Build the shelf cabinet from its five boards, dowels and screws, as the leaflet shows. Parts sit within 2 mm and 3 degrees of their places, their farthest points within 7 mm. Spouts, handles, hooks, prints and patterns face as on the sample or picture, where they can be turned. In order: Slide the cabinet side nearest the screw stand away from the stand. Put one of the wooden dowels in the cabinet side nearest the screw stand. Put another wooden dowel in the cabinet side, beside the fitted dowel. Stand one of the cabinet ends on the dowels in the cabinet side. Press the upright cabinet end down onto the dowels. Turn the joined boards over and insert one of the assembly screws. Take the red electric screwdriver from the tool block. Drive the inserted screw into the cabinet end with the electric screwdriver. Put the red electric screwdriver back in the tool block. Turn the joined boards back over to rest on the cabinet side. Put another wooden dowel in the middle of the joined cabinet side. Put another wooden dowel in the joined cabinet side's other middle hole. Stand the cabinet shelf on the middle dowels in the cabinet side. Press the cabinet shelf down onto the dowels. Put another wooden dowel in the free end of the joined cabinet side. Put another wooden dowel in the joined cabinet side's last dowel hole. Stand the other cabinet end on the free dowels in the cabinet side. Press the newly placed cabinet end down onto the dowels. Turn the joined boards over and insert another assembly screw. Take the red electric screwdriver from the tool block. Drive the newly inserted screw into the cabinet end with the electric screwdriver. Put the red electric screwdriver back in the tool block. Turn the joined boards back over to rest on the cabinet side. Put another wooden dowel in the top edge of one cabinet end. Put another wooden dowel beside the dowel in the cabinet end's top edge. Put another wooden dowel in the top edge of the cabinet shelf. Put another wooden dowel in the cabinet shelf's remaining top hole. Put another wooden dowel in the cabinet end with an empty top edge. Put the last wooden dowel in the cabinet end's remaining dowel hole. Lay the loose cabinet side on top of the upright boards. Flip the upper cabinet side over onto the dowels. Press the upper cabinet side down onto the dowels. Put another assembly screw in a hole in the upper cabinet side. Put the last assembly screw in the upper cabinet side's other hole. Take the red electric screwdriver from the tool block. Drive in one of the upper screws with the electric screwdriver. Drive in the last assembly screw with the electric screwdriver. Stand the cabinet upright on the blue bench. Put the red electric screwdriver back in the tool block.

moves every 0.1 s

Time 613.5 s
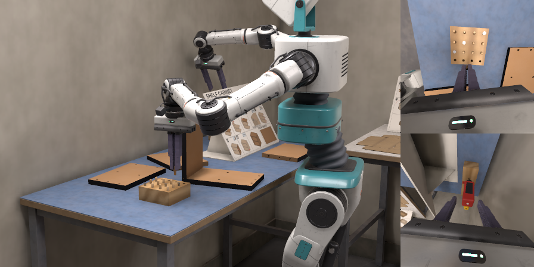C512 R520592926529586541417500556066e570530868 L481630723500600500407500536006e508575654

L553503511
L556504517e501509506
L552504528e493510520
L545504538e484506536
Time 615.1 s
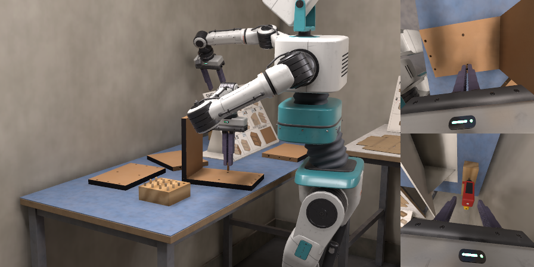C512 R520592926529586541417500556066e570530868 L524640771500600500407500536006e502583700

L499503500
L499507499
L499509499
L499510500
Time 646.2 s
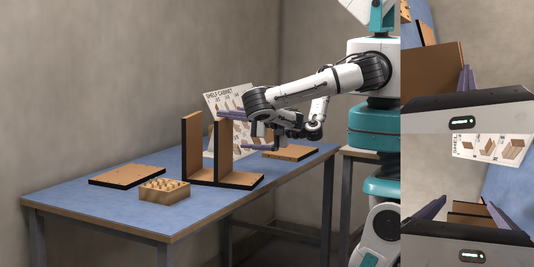C512 R537609791407506536505600498128e624567825 L514590761407496536503400499000e540569676

R517488520491501482500e522464530 L500494500
R525482524488501477500e531450534 L500480499499501498518
R530478525487502474500 L496475493
R533479526487502473500 L492484485
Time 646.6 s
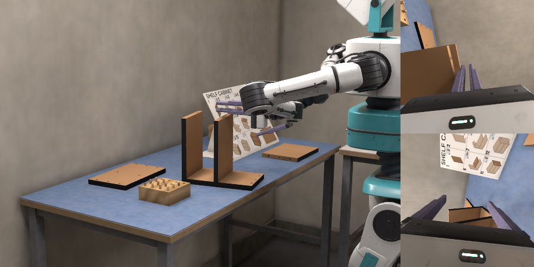C512 R547602800414538534534592482128e637548839 L513584760407500537501400500013e539564673

R532480524487501473500e548458521 L485493474e497488470
R531480523488502474500e544464513 L480498465e500488459
R531480523488503475500e537467506 L476503458499500498500e504487449
R532479523488503475500 L474508454498500494500e508485442
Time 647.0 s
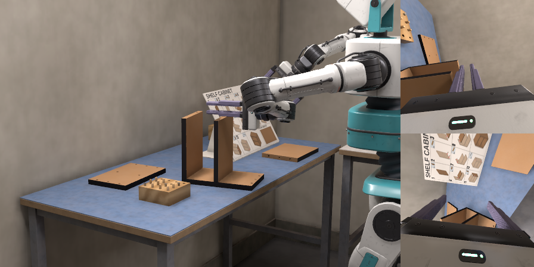C512 R561592811438574525566567466128e656530846 L505583746407501537499400501018e539559656

R534477524488503474500 L476515457495500487500e512481445
R536476525488504472500 L481526466490500479500
R536475525488504471500 L488532475488500473500
R535475524489503473500 L493533481488500471500
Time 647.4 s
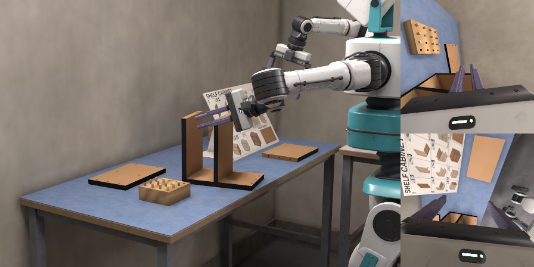C512 R579580822478597509585523452128e663523845 L496594729414538534465408516018e544551635

R530479519491502477500 L496533485487500471500
R522485514494502483500 L498533486487501471500
R513492509497502490500e493498498 L499532485488501471500e499485501
R505497504499501495500e497496498 L500531484488501471500e497487507
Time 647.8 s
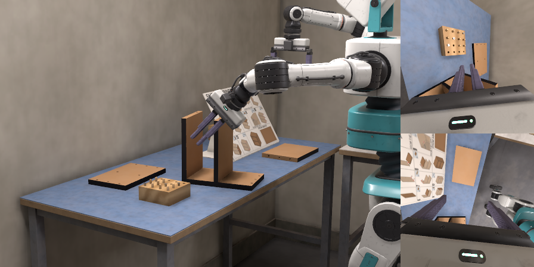C512 R587574827498600500586502449128e660520843 L495607723435572525434431530018e545544633

L502530485488501471500e494491513
L502530485488501470500
L502528485488501471500
L503525486489501473500
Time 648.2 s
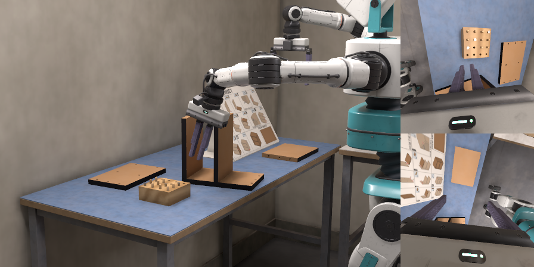C512 R587573827500600500586500449128e659519843 L495621716479597508412477541018e541542641

L503520488491501478500
L502514491494501484500
L501508494497500491500
L500503498499500497500
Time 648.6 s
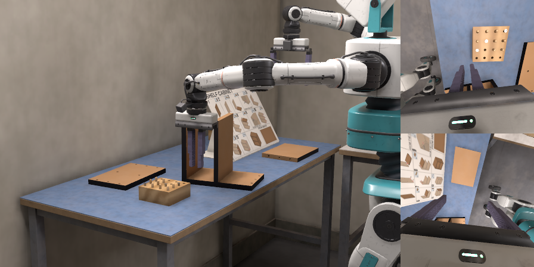C512 R587574827500600500586500449128e659519843 L496626712500600501410500543018e538545651

hold
hold
hold
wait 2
R502500499
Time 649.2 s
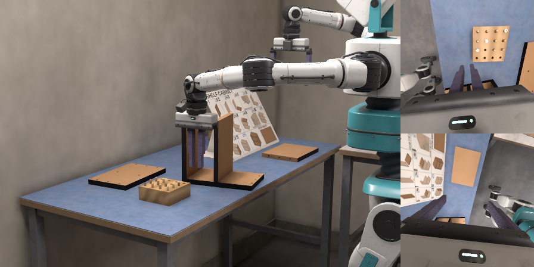C512 R587574827500600500586500449128e659519843 L496626713500600501410499543018e538545651

R503499499
hold
hold
hold
B503500501
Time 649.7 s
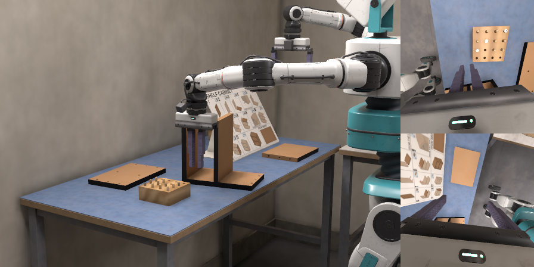C512 R588573827500600500586500449128e660519843 L496626713499600501410499543018e538545651

B512500504
B527500509
B541500513
B550501516
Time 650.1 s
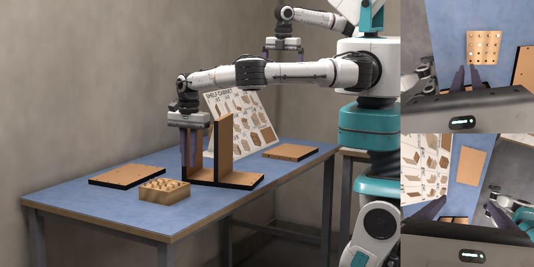C512 R576573831500600500587501451128e647519849 L487626714499600501409499541018e531545654

B551501516
B545501514
B533500511
B517500506
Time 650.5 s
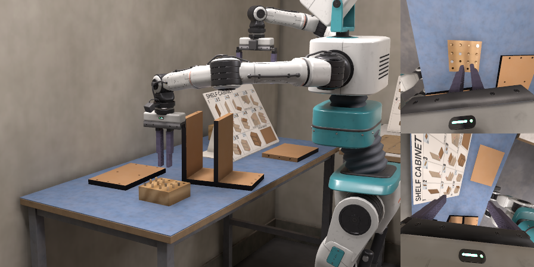C512 R553574837500600500589500455128e624519858 L469626716500600500407500537018e516545658

hold
hold
hold
hold
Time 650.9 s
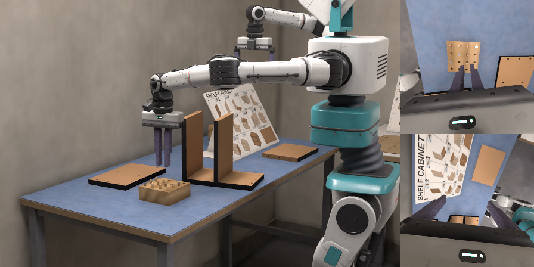C512 R552573837500600500590500455128e623519858 L469626716499600501407499537018e515545658

hold
hold
L500501500
L500507499
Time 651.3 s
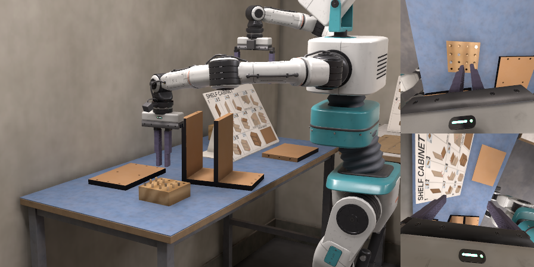C512 R552573837500600500590500455128e623519858 L469626716499600501407499537018e515545658

L501514499
L501516498
L500514499
L500508499
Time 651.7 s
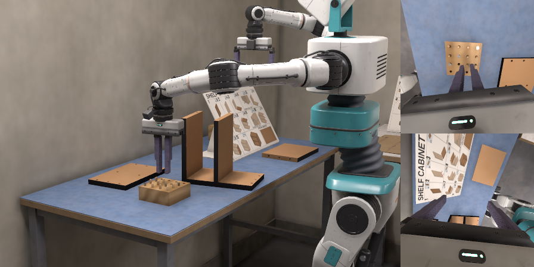C512 R552573837500600500590500455128e623519858 L469632716500600500407499537018e515548659

hold
L500500500
hold
L500501500
L500507500
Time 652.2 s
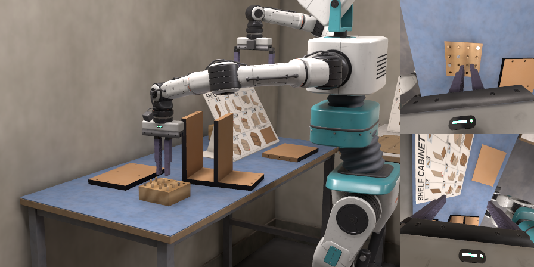C512 R552573837500600500590500455128e623519858 L469633716499600501407499537018e515548659

L500512500
L500513500
L500511500499500500482
L500507500
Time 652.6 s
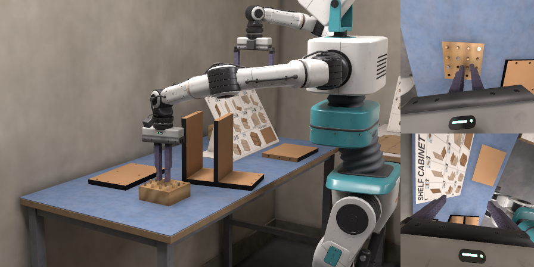C512 R552573837500600500590500455128e623519858 L469638716500600500407500537018e515550660

hold
hold
hold
hold
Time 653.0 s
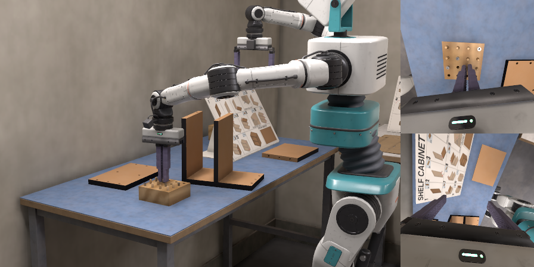C512 R552573837500600500590500455128e623519858 L469639716499600500407500537006e515551660

L500498500
L500489500
L501481501
L508479502
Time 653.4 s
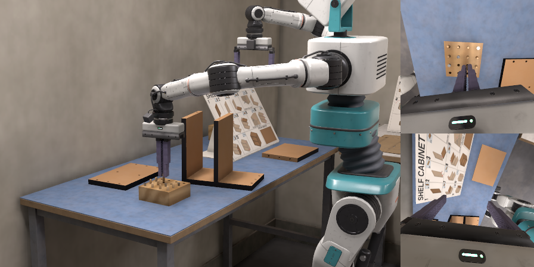C512 R552573837500600500590500455128e623519858 L469633716499600500407499537006e515549659

L517481504e502488491
L531486507500500499500e504489490
L543489511e504493488
Re500500500 L551490513e504494488
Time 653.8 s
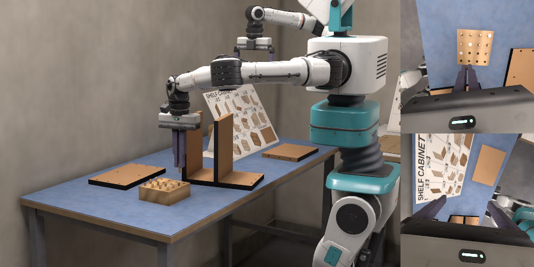C512 R552573837500600500590500455128e623519858 L485627720499600500407499536006e517545654

L556490514e504493490
L558489514
L558489514
L557489515
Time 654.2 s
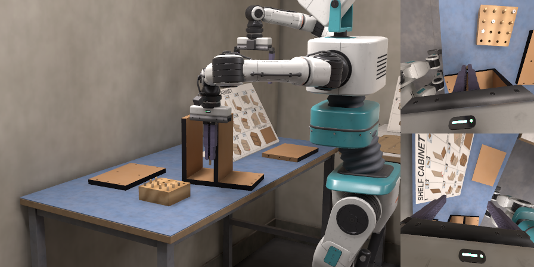C512 R552573837500600500590500455128e623519858 L510622726499600500407499536006e518542652

L557490516
L557493518e493494521
L555497522e491494532
L549506530
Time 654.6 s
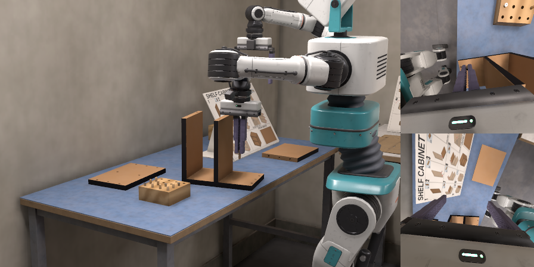C512 R552573837500600500590500455128e623520858 L534620735499600500407499536006e515540661

L542516537
L533524542
L525529543
L520529538
